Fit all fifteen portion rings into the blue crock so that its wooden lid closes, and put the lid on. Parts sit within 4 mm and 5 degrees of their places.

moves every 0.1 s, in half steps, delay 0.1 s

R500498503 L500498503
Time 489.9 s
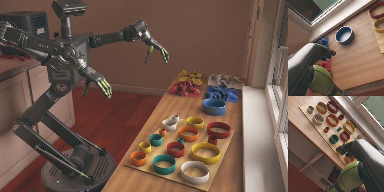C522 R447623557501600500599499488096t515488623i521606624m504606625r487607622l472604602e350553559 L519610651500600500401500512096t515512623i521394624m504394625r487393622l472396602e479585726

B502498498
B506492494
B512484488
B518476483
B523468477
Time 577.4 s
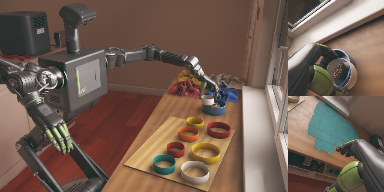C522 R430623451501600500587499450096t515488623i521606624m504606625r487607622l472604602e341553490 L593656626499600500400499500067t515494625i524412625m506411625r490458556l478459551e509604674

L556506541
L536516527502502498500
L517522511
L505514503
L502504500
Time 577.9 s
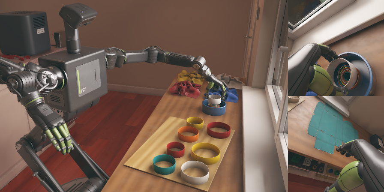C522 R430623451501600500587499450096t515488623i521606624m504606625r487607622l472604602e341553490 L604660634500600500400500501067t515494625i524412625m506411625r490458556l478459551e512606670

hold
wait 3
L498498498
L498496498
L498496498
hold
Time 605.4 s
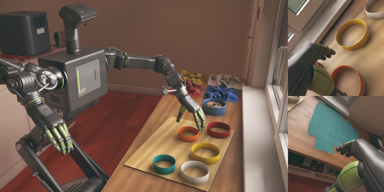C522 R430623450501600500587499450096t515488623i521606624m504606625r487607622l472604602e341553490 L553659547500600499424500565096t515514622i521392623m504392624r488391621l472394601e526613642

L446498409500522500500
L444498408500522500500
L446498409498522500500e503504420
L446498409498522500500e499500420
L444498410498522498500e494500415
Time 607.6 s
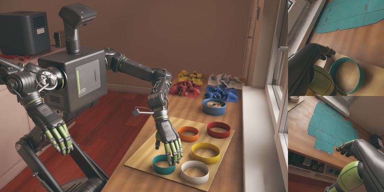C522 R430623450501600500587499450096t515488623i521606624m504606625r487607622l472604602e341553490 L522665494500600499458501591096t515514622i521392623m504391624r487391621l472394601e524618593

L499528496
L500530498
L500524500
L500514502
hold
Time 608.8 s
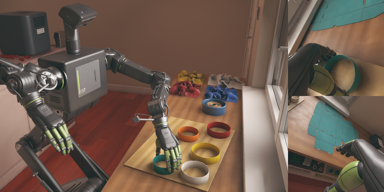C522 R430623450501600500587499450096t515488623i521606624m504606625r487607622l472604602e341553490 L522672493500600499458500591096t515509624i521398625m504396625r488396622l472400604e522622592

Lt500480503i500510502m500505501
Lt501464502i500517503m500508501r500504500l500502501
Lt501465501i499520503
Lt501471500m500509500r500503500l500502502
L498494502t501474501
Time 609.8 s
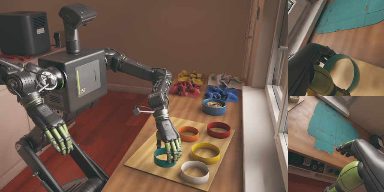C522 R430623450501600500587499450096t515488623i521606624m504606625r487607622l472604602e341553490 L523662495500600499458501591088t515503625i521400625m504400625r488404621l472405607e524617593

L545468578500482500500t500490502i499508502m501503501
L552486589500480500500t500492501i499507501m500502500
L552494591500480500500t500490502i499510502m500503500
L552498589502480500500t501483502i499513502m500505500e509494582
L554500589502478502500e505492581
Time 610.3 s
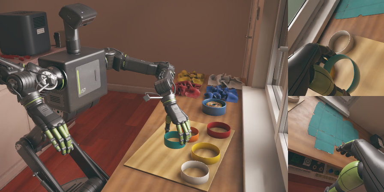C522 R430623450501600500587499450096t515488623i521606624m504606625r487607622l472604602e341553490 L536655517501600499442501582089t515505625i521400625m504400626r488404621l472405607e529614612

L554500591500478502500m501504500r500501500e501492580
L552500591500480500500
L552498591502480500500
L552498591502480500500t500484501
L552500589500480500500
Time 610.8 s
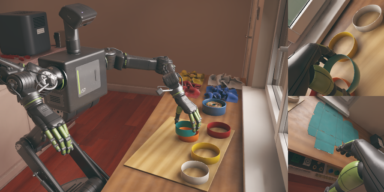C522 R430623450501600500587499450096t515488623i521606624m504606625r487607622l472604602e341553490 L550655542500600499427501569089t515504625i521400625m504400625r488404621l472405607e528612633

L554500591500478500500t500485502
L554498589500480500500t500487502i500509502e481482563
L554498589500480500500t500491501i500508501m500502500
L554498589500480500500t501492501i499507501
L552500589500478502500t501491501i499509501
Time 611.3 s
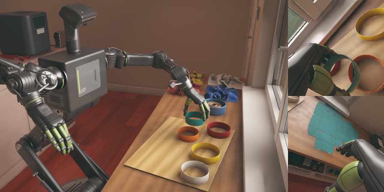C522 R430623450501600500587499450096t515488623i521606624m504606625r487607622l472604602e341553490 L565655567501600499415501553089t515504625i521401625m504400625r488404621l472405607e523609652

L552500591502478500500t501492501i499506501
L554500591502480500500t500495501i499505501m501501500
L554498589500480500500t500497501i499503501m501500500
L552498589500478500500t500498501m501499500
L554500589500478500500t500498501i500502501
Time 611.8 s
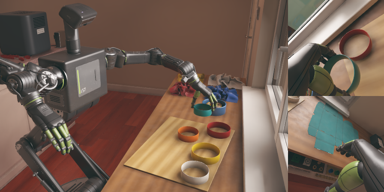C522 R430623451501600500587499450096t515488623i521606624m504606625r487607622l472604602e341553490 L579656592500600500406500535091t515506624i520400625m504400625r488404621l472405607e516607664

L554498589500480500500t500495501i500504501
L551498587502480500500t500490501i500507501m499502500e486490519
L551500587502480500500t500483502i500511502m499504500e489490515
L554500589500478498500t501478502i500514502m499506500e494492509
L550500583500480498500t501483502i500510502m500504501
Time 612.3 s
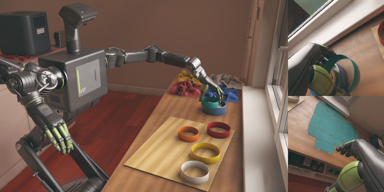C522 R430623451501600500587499450096t515488623i521606624m504606625r487607622l472604602e341553490 L594656617500600500401500515089t515504625i521401625m504400625r488404621l472405607e512605670

L544502574500482500500t501487501i500509501r500501500l501500500
L538506563500484500500t500491501i500508501
L525516542502490500500t500492501i499507501m500503500
L512522520t500494501i499506501m500502500l499500500
L505516505t500495501i499505501m500501500
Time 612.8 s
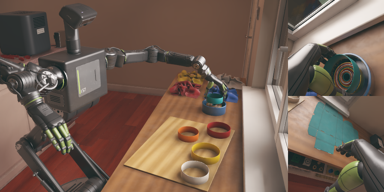C522 R430623451501600500587499450096t515488623i521606624m504606625r487607622l472604602e341553490 L604658633500600500400500502089t515504624i521401625m504400626r488405621l473405607e512605670

L500504502500498498500t500497501i500504501
Lt500497501i500503501m501500500
Lt500497501
L500498498t500495501i500504501
Lt500490501i500507501m500502500
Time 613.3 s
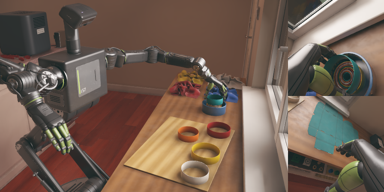C522 R430623451501600500587499450096t515488623i521606624m504606625r487607622l472604602e341553490 L604660634501600500400501501091t515506624i521401625m505400626r488405621l472406607e512606670

L499498496t500486502i500509501m500503500
L499498494
Lt501490501i499507501
Lt501493501i499505501m500501500
Lt501495501i499504501
Lt500497501
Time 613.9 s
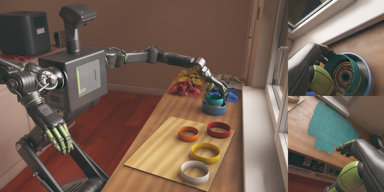C522 R430623451501600500587499450096t515488623i521606624m504606625r487607622l472604602e341553490 L604660634501600500400501501089t515505624i521401625m505400625r488405621l472406607e512606670

L500504498504500501500t500498501i500503501m499500500
L498512498510500500500
L498518498510500498500t500496501i500503501
L498520498t500492501i500505501m500502500
L500516498t500487501i500508501m500503500
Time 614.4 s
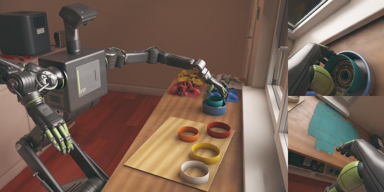C522 R430623451501600500587499450096t515488623i521606624m504606625r487607622l472604602e341553490 L604663634501600505400501501091t515506624i521401625m504400625r488405621l472406608e513607669

L500510500t500484501i500510501m500504500
Lt500487501i500508501
L500500498t500491501i500506501m500502500r500501500
Lt500494501i500505501
Lt500496501i500504501m500501500
L500498500t500497501
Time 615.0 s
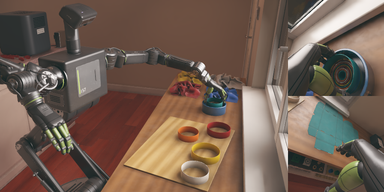C522 R430623451501600500587499450096t515488623i521606624m504606625r487607622l472604602e341553490 L604666633501600505400501501089t515505624i521401625m504400625r488405621l472406608e513608669

Lt500497501i500503501
Lt500497501m500500501
Li500502500
L498498500t500497500
Lt501494501i499504501m500501500
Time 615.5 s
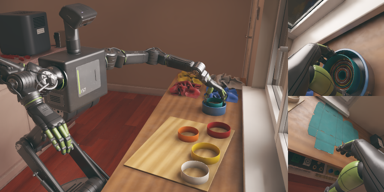C522 R430623451501600500587499450096t515488623i521606624m504606625r487607622l472604602e341553490 L604666634501600505400501501091t515506624i521401625m504400626r488406621l472406608e513608669

L500498500t501492501i499505501m500502499
Lt501494501i499504501
Lt500496501i500503501m500501500
L500496500t500499500i500501500m500500501l500499500
Lt500501500i500499500m500499501r500499500
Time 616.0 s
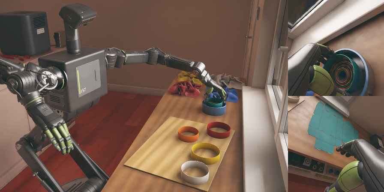C522 R430623451501600500587499450096t515488623i521606624m504606625r487607622l472604602e341553490 L604666634501600505400501501090t515506624i521401625m504400625r488406621l472406608e513608669

L500496500t500503500i500497500m500496500r500496500l500497499
L498494498t500505499i500495499m500494499r500494500l500496498
L494482491500502500500t500511496i500489496m500489496r500485497l501489494
L488470480i500491496m500492497r500486497
L472472457500504502500i500494497l500491495
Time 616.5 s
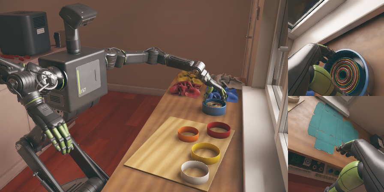C522 R430623451501600500587499450096t515488623i521606624m504606625r487607622l472604602e341553490 L604664633502600505400501502096t515511623i521395624m503393625r488398621l473402606e513607669

L460480435500506502500r500496499
L452488420498508500500l499496497
L450494417498510500500l499496497e507496492
L447498415498510500500
L445498414498508500500
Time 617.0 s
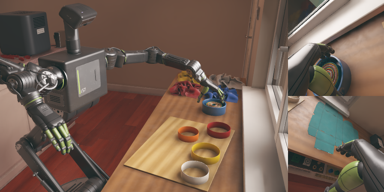C522 R430623451501600500587499450096t515488623i521606624m504606625r487607622l472604602e341553490 L593659615501600504400501508096t515518620i521389621m503389623r487388618l473394601e513606669

L445500414498510502500
L447500413498510502500l499496497
L447498413498508500500t500499500
L447498413498508500500
L447500415498510500500e524506458
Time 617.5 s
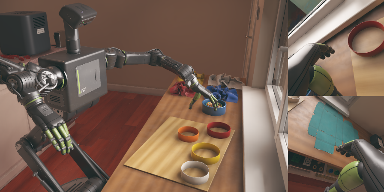C522 R430623451501600500587499450096t515488623i521606624m504606625r487607622l472604602e341553490 L578659591502600502401501516096t515518620i521389621m503389623r487388618l472392600e518609662

L447500415498510500500
L447498415498510500500
L447500415498508502500
L448506419498508502500
L454512426498508500500
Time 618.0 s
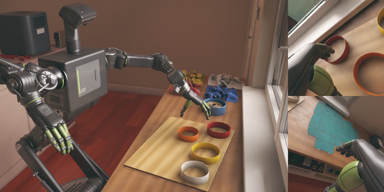C522 R430623450501600500587499450096t515488623i521606624m504606625r487607622l472604602e341553490 L563659567501600501403501525096t515517620i521389621m503389623r487388618l472392600e524612649

L466522446498506500500e510514459
L481528469498504500500e505510474
L491518488
hold
hold
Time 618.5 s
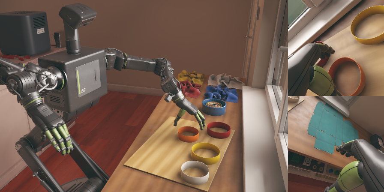C522 R430623450501600500587499450096t515488623i521606624m504606625r487607622l472604602e341553490 L555665554501600499404501529096t515517620i521389621m503389623r487388618l472392600e526616639

hold
hold
hold
L501500504
hold
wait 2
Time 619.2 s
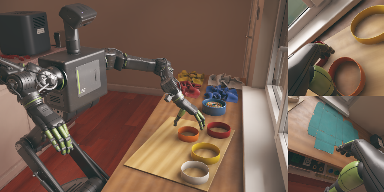C522 R430623450501600500587499450096t515488623i521606624m504606625r487607622l472604602e341553490 L555665555501600499404501529096t515517620i521389621m503389623r487388618l472392599e526616639

L502514500
L502528500
L502532500
L502526502
L500516502
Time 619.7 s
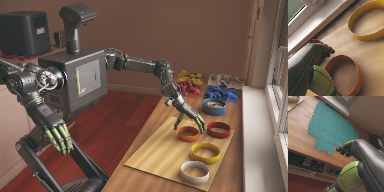C522 R430623450501600500587499450096t515488623i521606624m504606625r487607622l472604602e341553490 L556671554501600499404501529096t515517620i521389621m503389623r487388618l472391599e526618639

hold
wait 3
Lt500496503i500505503m501505503r500504503l500507504
L498500500
Lt500495503i500506503m500505502r500505503
Lt500494502i500506502m500505500r500506501
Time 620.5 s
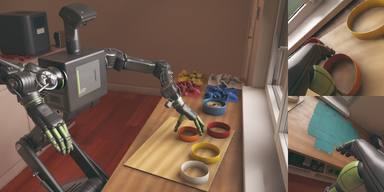C522 R430623450501600500587499450096t515488623i521606624m504606625r487607622l472604602e341553490 L555672554501600499404501529096t515514622i521393624m504393625r487391621l473400604e526619639

L500500502t500496501i500503501m500502500
Lt500481504i500509503m500505501r500506500l499499500
Lt501464504i500518504m500509501
Lt501464504i499519504
Lt501470504i499520504m500511500r500503500l500501501
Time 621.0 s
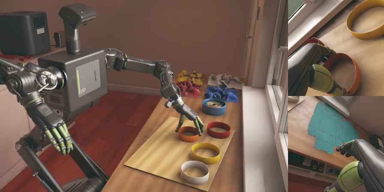C522 R430623450501600500587499450096t515488623i521606624m504606625r487607622l472604602e341553490 L555672554501600499404501529096t515508624i521395624m504396626r488399622l472401605e526619639

L502498502t500476503i499517504
L500480502t500479503i499515504m500510501
L501458504t500481503i499514504m500508501r500503500
L506436511t500483503i499512503
L515430523500498500500t500486503i500510503m501505500e504462518
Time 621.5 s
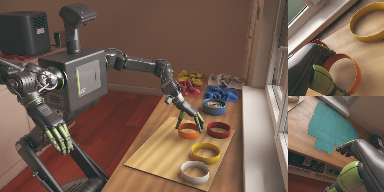C522 R430623450501600500587499450096t515488623i521606624m504606625r487607622l472604602e341553490 L556666555501600499404501529096t515509624i521396625m504398626r487402621l473403606e526618639

L531444549500494500500t500488503i500507502m501503500r500499500
L547468576500492500500t500486503i500508502
L554486589500492500500t501484504r500501500
L556496590500492500500t501486503i499507502m500502500
L556500588500490500500
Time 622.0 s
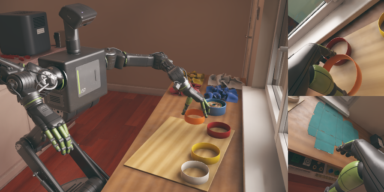C522 R430623450501600500587499450096t515488623i521606624m504606625r487607622l472604602e341553490 L566656573501600499403501523096t515511623i521397625m504398626r487402621l473403606e523610651

L555498586500490500500t501486503i499505501r500500501e475484548
L553498587500490500500t501490503i499505501m500501500r500499500e475480546
L554498589500490500500t500493502i499504501r500501500
L553500587500492500500t500494502i499503501m501500500r500500499
L555500586500492498500t500485504i500505502m500502501r500501500
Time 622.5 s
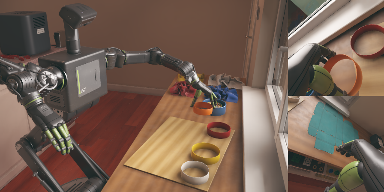C522 R430623451501600500587499450096t515488623i521606624m504606625r487607622l472604602e341553490 L582656597501600499401501514096t515512623i520398625m504398625r487403622l472403606e516607665

L555500586502490498500t501475505i500510503m500505501
L556498588502490500500i500512503r500500501
L555498586500490500500t500481504i500511503m500506500r500504501l500499500
L553500585500490500500t500485503i500510503r500503500
L546504574500492500500t499487503i500508502m500504500r500502500
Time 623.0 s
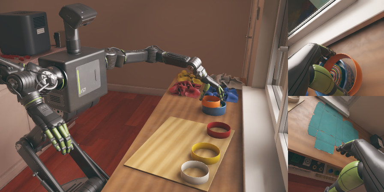C522 R430623451501600500587499450096t515488623i521606624m504606625r487607622l472604602e341553490 L597656621501600500400501506096t516510624i521397625m504398626r487403622l472403606e512605670

L540508561500494498500t499488503i500507502m500503500
L525514540500496498500t499490502i500505501m500502500
L513520522t500489503
L506514507502498500500i499504501m500501500
Lt501482504i499507502m500503500
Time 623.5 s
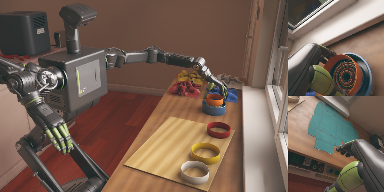C522 R430623451501600500587499450096t515488623i521606624m504606625r487607622l472604602e341553490 L604660634501600499400501502096t515512623i521398625m504399626r487404622l472403606e512606670

Lt501472505i499511503m500505501r500501500
Lt501475504i499510502m500505500
Lt501480504i500509502r500502500
Lt500486503i500508502m501505500
Lt499491502i500507502m501504501r501502500
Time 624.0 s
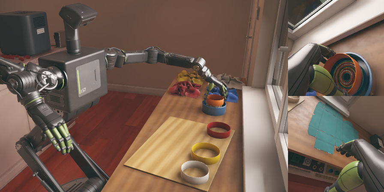C522 R430623451501600500587499450096t515488623i521606624m504606625r487607622l472604602e341553490 L604660634501600500400501501096t516509624i521396625m504397625r487403622l472403606e512607670

L499498496t499493502i500505502m501503501
Lt499495501i500504501m500502500r500501500
Lt499496501i500503501
Lt500491502i499503501
Lt501492502
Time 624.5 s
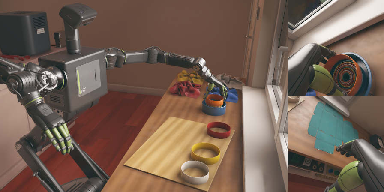C522 R430623451501600500587499450096t515488623i521606624m504606625r487607622l472604602e341553490 L604660634501600500400501501096t515512623i521398625m504398625r487403621l472403606e512607670

L498500500498500498500t501492502
L498506500497500497500t500485504i500507502m500504501
L500514498497500497500t500479504i500511503m500506501
L500520498t500485503i500508502m500504501
L500520500t499490502i499505501m500503500e498500500
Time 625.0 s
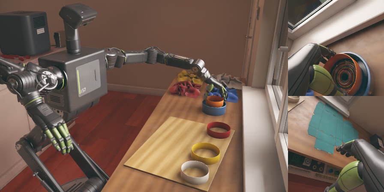C522 R430623451501600500587499450096t515488623i521606624m504606625r487607622l472604602e341553490 L604663634503600498400503501096t516509624i521397625m504398626r487403621l472403606e512607671

L500514500t499493502i499504501e503496497
L500506498t500494502i500502501m501501500
L500502498t500495501
Lt501487503i500503501m501502500
L500498500t500480504i499508502m500504500
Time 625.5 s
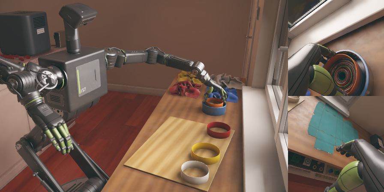C522 R430623451501600500587499450096t515488623i521606624m504606625r487607622l472604602e341553490 L604666634503600498400503501096t515511623i521397625m504398626r487403621l472403606e512607670

Lt501475504i499511502m500506500
Lt500489503i500506502m500503501
L500496500t500502499i500501500m500501500r500501500
Lt500504499i500499500m500498501r500498500l500498499
Lt500505498i500496498m500496499r500496500l500497498
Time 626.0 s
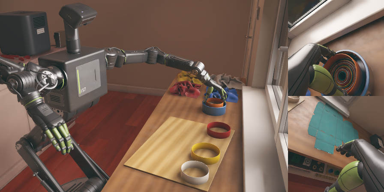C522 R430623451501600500587499450096t515488623i521606624m504606625r487607622l472604602e341553490 L604665634503600498400503501096t515512623i521397625m504398625r487403621l472402606e512607670

L496488493t500507497i500487494m500490496r500485497l500492495
L492474483500502500500t500510494i500488493m500489494r500483495l500487492
L485468460500506500500t500507496
L477474431502510500500i500496497l500493495
L468486409502514500500r501498499
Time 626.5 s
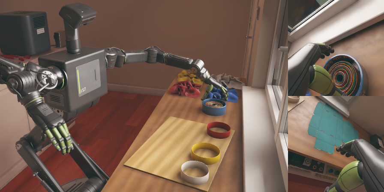C522 R430623451501600500587499450096t515488623i521606624m504606625r487607622l472604602e341553490 L602660627503600498400503504096t515522618i521387619m504385620r487385617l472389597e512606671

L465494401500514500500
L464496399500514500500t500500499
L464498397500516500500
L464498397500516500500e525508462
L464500397500514502500e527506455
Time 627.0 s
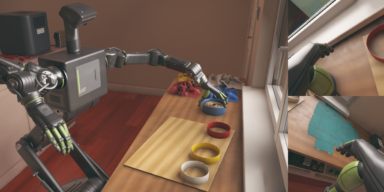C522 R430623451501600500587499450096t515488623i521606624m504606625r487607622l472604602e341553490 L593659600504600498402504518096t516521618i521385619m504385620r488384616l473390598e516608664

L464498397500514502500e526508451
L464498397500514500500e526510448
L464498397500514500500e525510444
L462500400500516500500e524508440
L464498399500516500500
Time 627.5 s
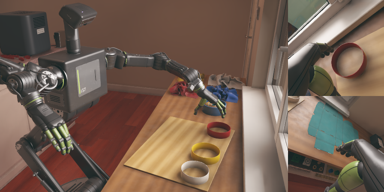C522 R430623450501600500587499450096t515488623i521606624m504606625r487607622l472604602e341553490 L583659571503600498405503531096t516521618i521385619m504385620r488384616l473390598e524611650

L464496397500514500500
L464498399500514500500
L464498399500514500500
L464498399500516500500e510502422
L462498400500516500500e507498419
